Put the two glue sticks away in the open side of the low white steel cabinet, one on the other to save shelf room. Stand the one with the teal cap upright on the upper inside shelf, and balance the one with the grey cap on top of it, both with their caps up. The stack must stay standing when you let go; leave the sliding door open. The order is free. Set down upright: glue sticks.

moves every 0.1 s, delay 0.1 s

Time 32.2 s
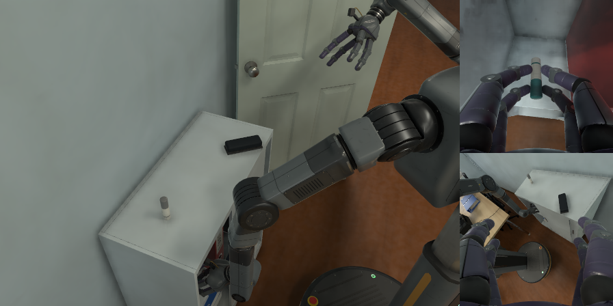C543 R591662543438562451471540587151t522413676i522587676m478587676r478413676e718669529 L462834429427564525532500595014t522516676i522483676m478481676r478519677e512685400

L496519502r500476490
L496516502m500523491
L497513501r500475490
L499507501m500524490
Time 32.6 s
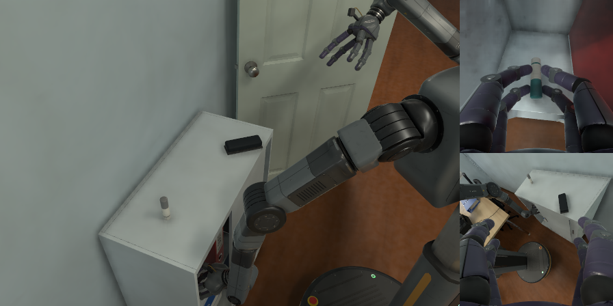C543 R591662543438562451471540587151t522413676i522587676m478587676r478413676e718669529 L460842430427564525532500595014t522516676i522483676m478481676r478519676e518694403

Lr500475489
Lr500474489
Lm500525490
Lt500503500i500497500m500523490r500477489
hold
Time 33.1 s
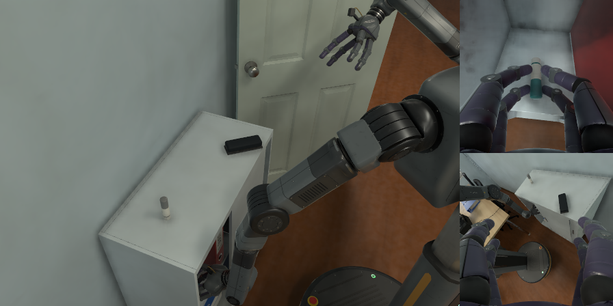C543 R591662543438562451471540587151t522413676i522587676m478587676r478413676e718669529 L459844430427564524532500595014t522517676i522483676m478481676r478519676e520696404

Li500498500m500522490
hold
hold
Lm500522490
Lr500478490
hold
Lm500522490
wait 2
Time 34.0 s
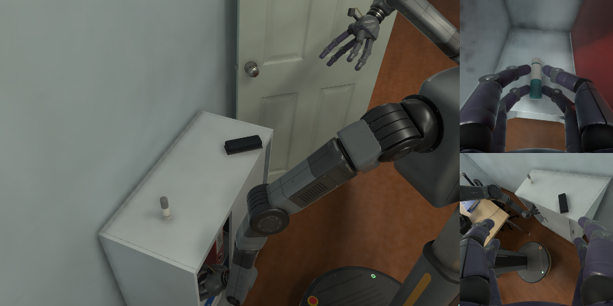C543 R591662543438562451471540587151t522413676i522587676m478587676r478413676e718669529 L459844430427564524532500595019t522519676i522481676m478480676r478518675e520696404

Lm500499500r500501500
hold
Lm500499500r500501500
hold
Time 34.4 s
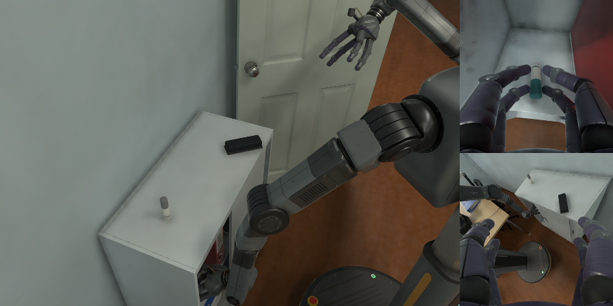C543 R591662543438562451471540587151t522413676i522587676m478587676r478413676e718669529 L459844430427564524532500595019t522519676i522481676m478478676r478520676e520696404

hold
hold
hold
hold
hold
Lm500501500r500499500
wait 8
L500496499m500502500r500498500
L501492499
L500490500
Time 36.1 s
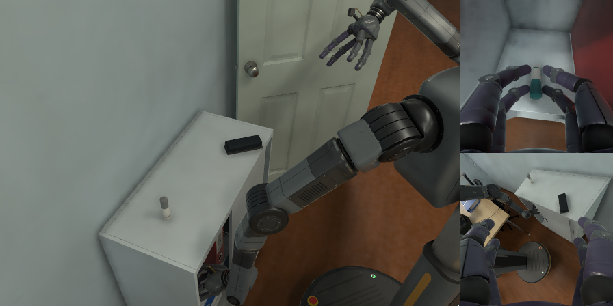C543 R591662543438562451471540587151t522413676i522587676m478587676r478413676e718669529 L460843430427564524532500595019t522519676i522481676m478478676r478521676e519695403

L500490500m500503499r500498499
L501491500m500504499r500497499
L501492500
L500495500
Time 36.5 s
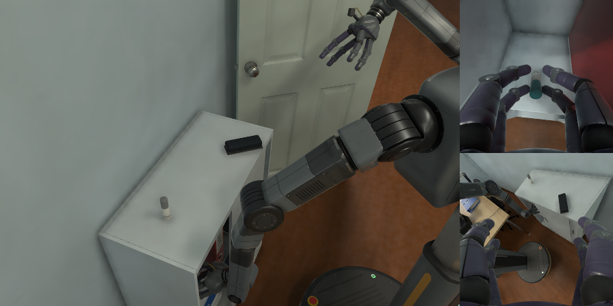C543 R591662543438562451471540587151t522413676i522587676m478587676r478413676e718669529 L460839430427564524532500595019t522519676i522481676m478479676r478520676e515691402

hold
hold
L502496500
L503491499
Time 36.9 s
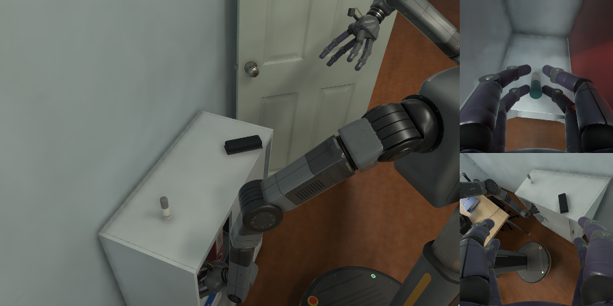C543 R591662543438562451471540587151t522413676i522587676m478587676r478413676e718669529 L460837430427564524532500595019t522519676i522481676m478479676r478520676e515689401

L502489499
L501489499
L502490500
L502491499
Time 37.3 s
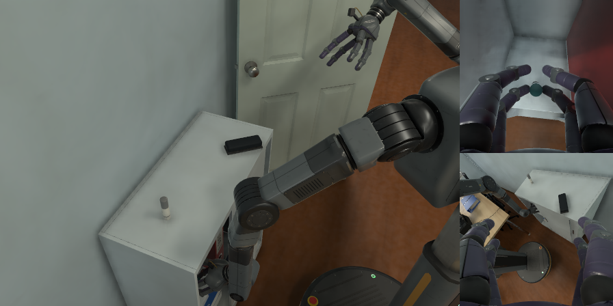C543 R591662543438562451471540587151t522413676i522587676m478587676r478413676e718669529 L461833430427564524532500595019t522519676i522481676m478479676r478520676e512685400

L501494499
hold
hold
hold
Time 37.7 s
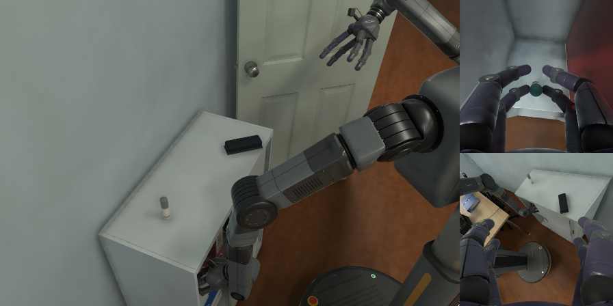C543 R591662543438562451471540587151t522413676i522587676m478587676r478413676e718669529 L461831430427564524532500595019t522519676i522481676m478479676r478520676e510683399

L500504500
L499507500
L496505501
L493501502
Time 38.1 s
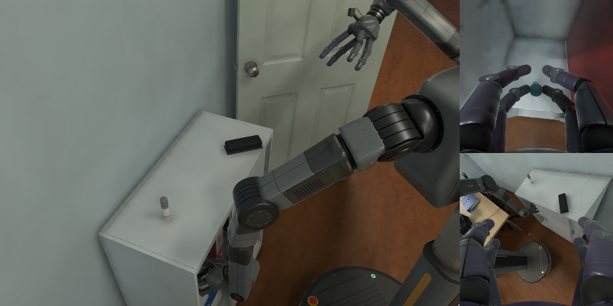C543 R591662543438562451471540587151t522413676i522587676m478587676r478413676e718669529 L461832430427564525532500595019t522519676i522481676m478479676r478520676e511684399

L492499503
L492499503
L492499503
L492500503
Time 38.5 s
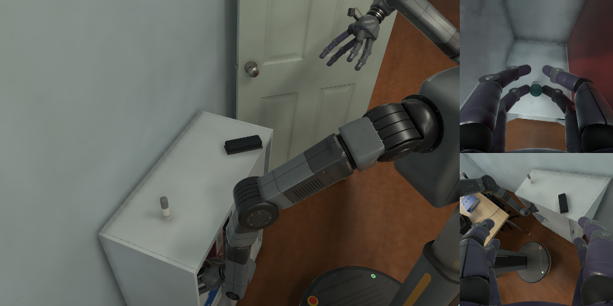C543 R591662543438562451471540587151t522413676i522587676m478587676r478413676e718669529 L457833431427564524532500595019t522519676i522481676m478479676r478520676e511685400

L492500503
L493499502
L496499501
hold
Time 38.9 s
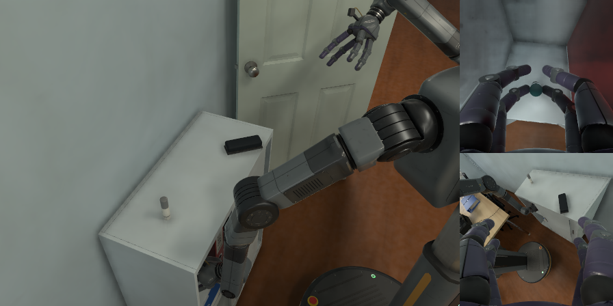C543 R591662543438562451471540587151t522413676i522587676m478587676r478413676e718669529 L454833432427564525532500595019t522519676i522481676m478479676r478520676e511685400

hold
Lm500502499r500498499
L500500500m500501500r500499500
Lt500501500i500499500m500499500r500501500
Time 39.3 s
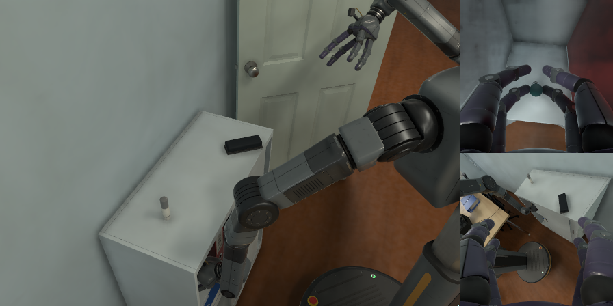C543 R591662543438562451471540587151t522413676i522587676m478587676r478413676e718669529 L454833432427564524532500595019t522519676i522481676m478479676r478520676e511685400

Lt500503500i500497500m500498500r500502500
Lt500504500i500496500m500496500r500504500
Lt500506500i500494500m500494500r500506500
Lt500509500i500491500m500492500r500509500
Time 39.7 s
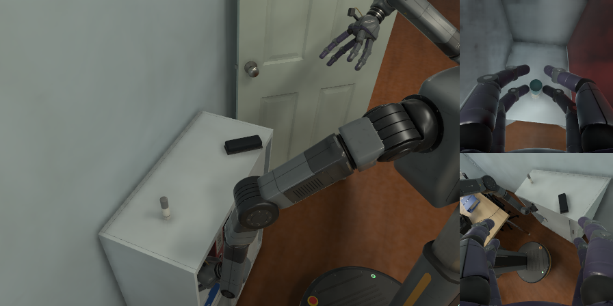C543 R591662543438562451471540587151t522413676i522587676m478587676r478413676e718669529 L454833432427564524532500595024t522522676i522478676m478477677r478522676e511685400

Lt500507500
Lr500504500
hold
hold
hold
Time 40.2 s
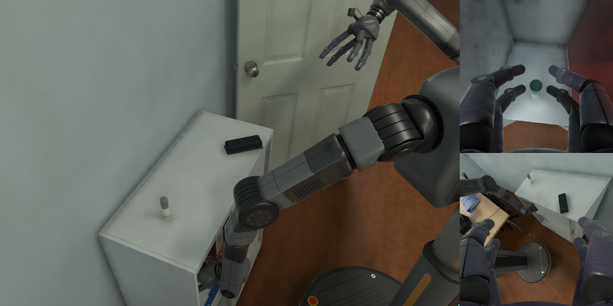C543 R591662543438562451471540587151t522413676i522587676m478587676r478413676e718669529 L454833432427564524532500595042t522531676i522470676m478469677r478531676e511685400

L507494498
L515487495
L522480492
L528475490e488476489
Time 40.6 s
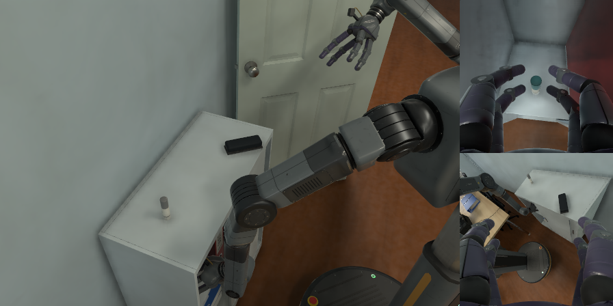C543 R591662543438562451471540587151t522413676i522587676m478587676r478413676e718669529 L458829430427564524532500595042t522531676i522470676m478469677r478531676e510682399

L534470489e488473487
L538466487e490473484
L539465486
L539464487
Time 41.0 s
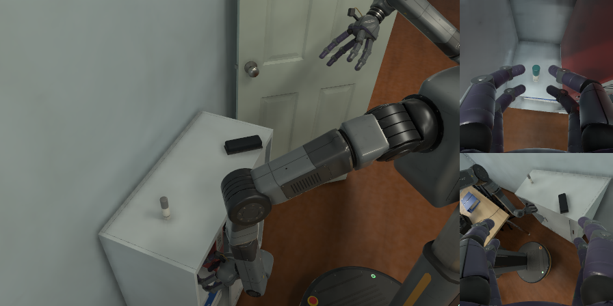C543 R591662543438562451471540587151t522413676i522587676m478587676r478413676e718669529 L472817426428565524532500595042t522531676i522470676m478469677r478531676e504670392

L538462487
L534460488
L529456489501502501500
L524452491501505501500
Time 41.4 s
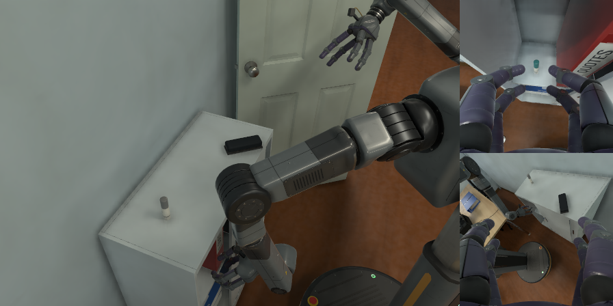C543 R591662543438561451471540587151t522413676i522587676m478587676r478413676e718669529 L490797420428565525532500595042t522531676i522470676m478469677r478531676e502658384

L518449492500507501500
L512448494500508501500
L508446496501508500500
L505445497501508500500e514442474
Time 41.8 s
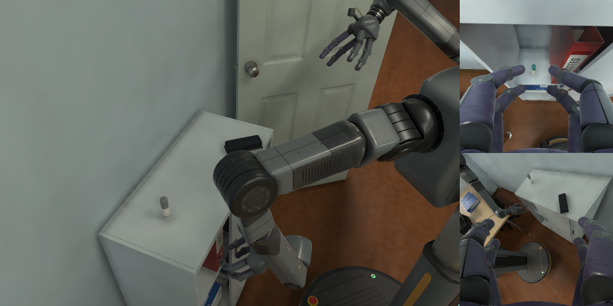C543 R591662543438561451471540587151t522413676i522587676m478587676r478413676e718669529 L497775417430564531541500591042t522531676i522470676m478469677r478531676e503639375

L505445496500508500500
L505445497501508501500
L504446497501509501500
L501448498500509500500
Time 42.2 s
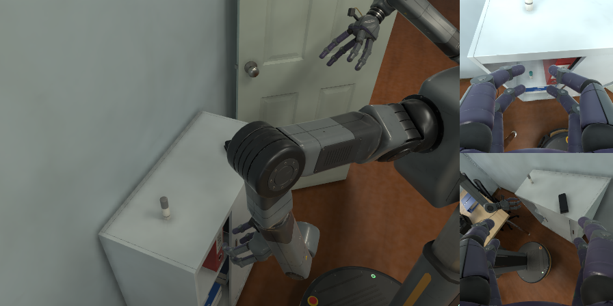C543 R591662543438561451471540587151t522413676i522587676m478587676r478413676e718669529 L499753416434564538550500587042t522531676i522470676m478469677r478531676e511613365

R500500500 L493449500500508500500e528434514
L484451505501508500500e523437532
L471464514500503500500e520454526
L458478520500495500500
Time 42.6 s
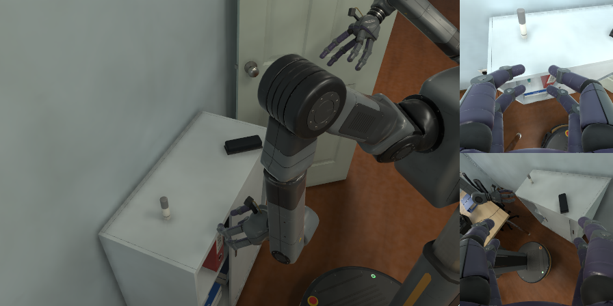C543 R592662542438562451471540587151t522413676i522587676m478587676r478413676e718669529 L495729417439565546560500580042t522531676i522470676m478469677r478531676e523584370

L452490521501492500500
L450499521501493500500
L452503521500493501500
L456504520500493501500
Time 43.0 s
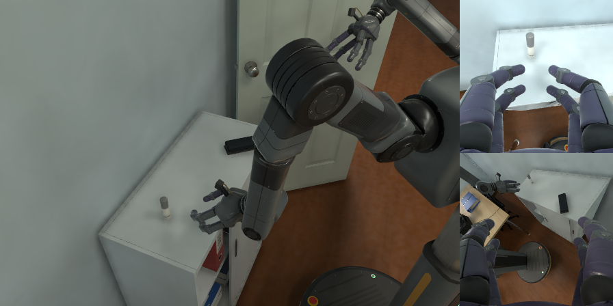C543 R592662543438562451471540587151t522413676i522587676m478587676r478413676e718669529 L477725426435565540553499585042t522531676i522470676m478469677r478531676e525580373

L464503517500494500500
L473502512500496500500
L485501506
L495500501500499501500
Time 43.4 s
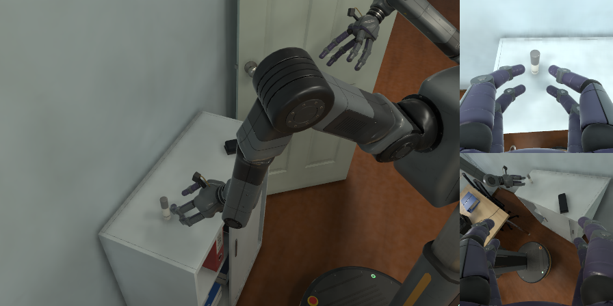C543 R591662543438562451471540587151t522413676i522587676m478587676r478413676e718669529 L460727433432565535545499589042t522531676i522470676m478469677r478531676e520584374

hold
hold
hold
L492508504t500499500m500502500r500499500
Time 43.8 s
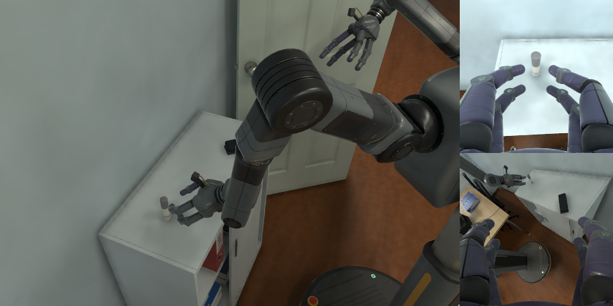C543 R591662543438562451471540587151t522413676i522587676m478587676r478413676e718669529 L459727433431564534544500590042t522531676i522470676m478469677r478531676e520585375

L483516507t500496499i500505499m500507498r500494498
L478521509t500499500i500501500m500502500r500498500
L477522511499500500500t500499500i500501500
L481519509m500498500
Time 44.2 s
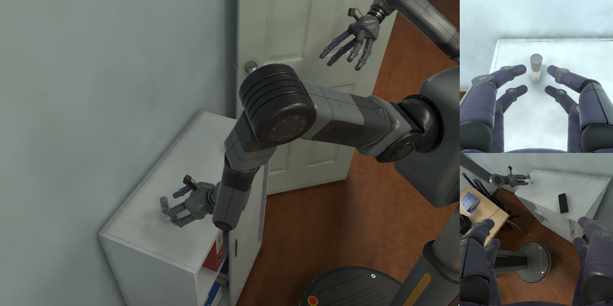C543 R591662543438562451471540587151t522413676i522587676m478587676r478413676e719669529 L452732436431564534544500590037t522528676i522472675m478473676r478527675e514592375

L487513506
L494505503
L499500501
hold
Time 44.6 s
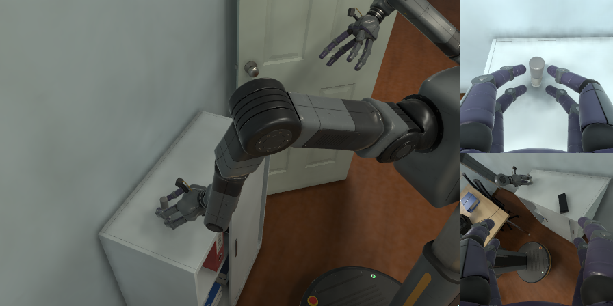C543 R591662543438562451471540587151t522413676i522587676m478587676r478413676e718669529 L446739439431564534544500590038t522529676i522472676m478471676r478529676e510599376

hold
Lt500496500i500504500m500504500r500495500
L500500500t500488500i500511500m500511500r500488500
Li500511500m500511500
Lt500497499i500505499m500504499r500494498
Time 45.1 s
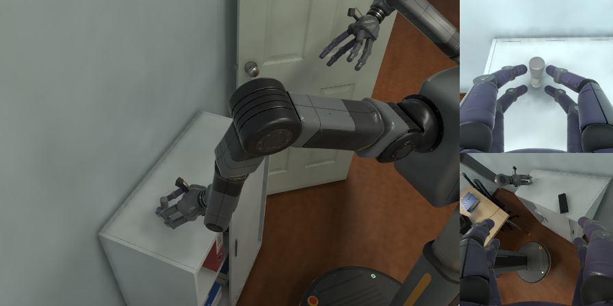C543 R591662543438562451471540587151t522413676i522587676m478587676r478413676e718669529 L446739439431564534544500590029t522524676i522476676m478475676r478524676e510599376

Lt500495497i500509496m500508497r500491496
Lt500490495i500515494m500512495r500487494
hold
Lt500490497m500507498
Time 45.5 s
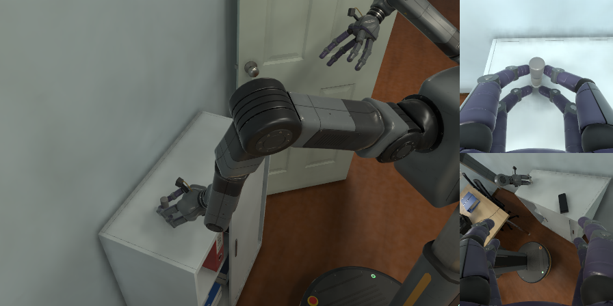C543 R591662543438562451471540587151t522413676i522587676m478587676r478413676e718669529 L446739439431564534544500590020t522520675i522481675m478486673r478512673e510599376

hold
hold
Lm500503499
L500498500
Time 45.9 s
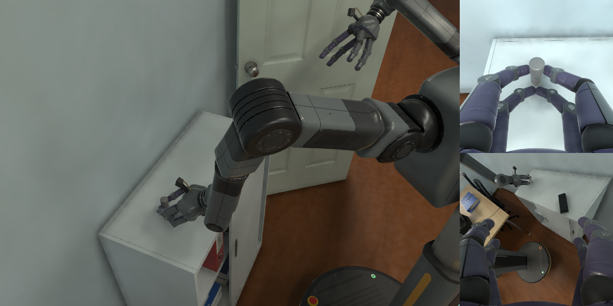C543 R591662543438562451471540587151t522413676i522587676m478587676r478413676e718669529 L446739439431564534544500590019t522519675i522481675m478491672r478507671e510599376

L502489499
L506480497
L518479491501502500500e516478493
L532484485501503500500e518479490
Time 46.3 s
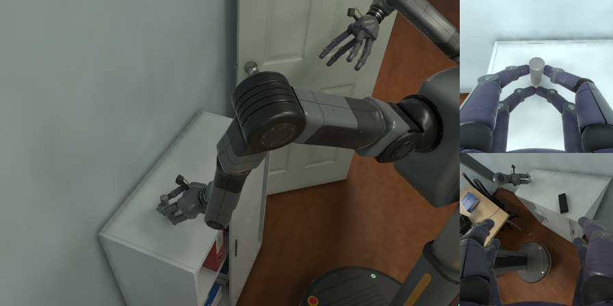C543 R591662543438562451471540587151t522413676i522587676m478587676r478413676e718669529 L447734438431564534544500590019t522519675i522481675m478491672r478507671e512595376

L542491479500504500500e516482492
L546497476500505500500
L548501475500505500500
L549502476500504500500
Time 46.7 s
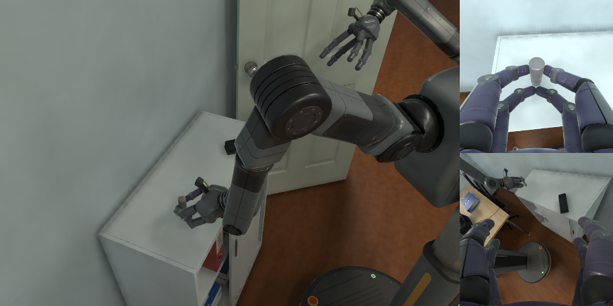C543 R592662542438561451471540587151t522413676i522587676m478587676r478413676e718669529 L464729430433564538550500587019t522519675i522481675m478491672r478507671e519586373

L549502476500504500500
L548505476500505500500
L546515477500505499500
L541526479500504499500e482529494
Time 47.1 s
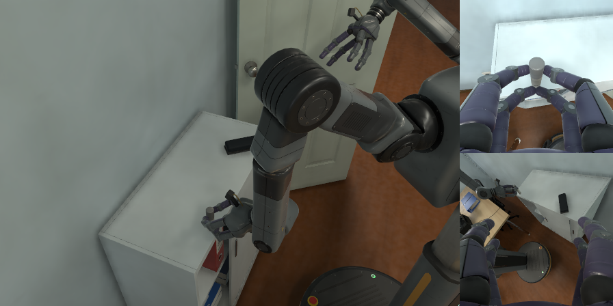C543 R591662543438561451471540587151t522413676i522587676m478587676r478413676e718669529 L483730421435564542554500584019t522519675i522481675m478491672r478507671e521584373

L530537484500499500500e477547487
L519546490500495500500e474560490
L510551495500493500500
L504553499499493500500
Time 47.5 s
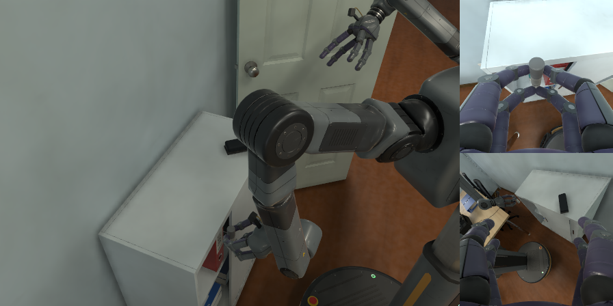C543 R591662542438562451471540587151t522413676i522587676m478587676r478413676e718669529 L499743413436564543556500583019t522519675i522481675m478491672r478507671e511603370

L501554501499493500500
L500554501499493500500
L500554500499493499500
L500554500500494499500
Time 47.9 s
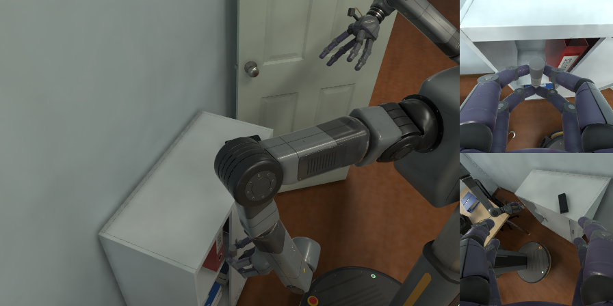C543 R591662543438562451471540587151t522413676i522587676m478587676r478413676e718669529 L501770412432564536546500589019t522519675i522481675m478491672r478507671e503632373

L500554500500494500500
L500554501499493500500
L500551501499493499500
L500547500499494499500
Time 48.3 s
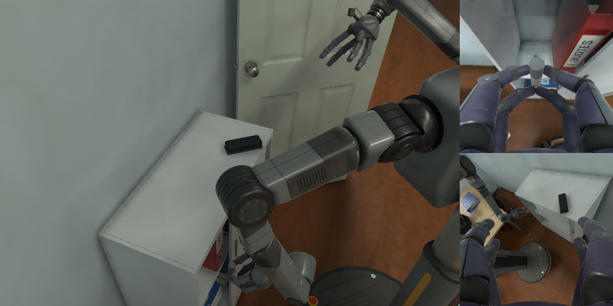C543 R591662542438562452471540587151t522413676i522587676m478587676r478413676e718669529 L500795412429564529538500593019t522519675i522481675m478491672r478507671e503656379

L500539499499495500500e509534514
L500530500500496500500
L500517501
L501505500499499499500
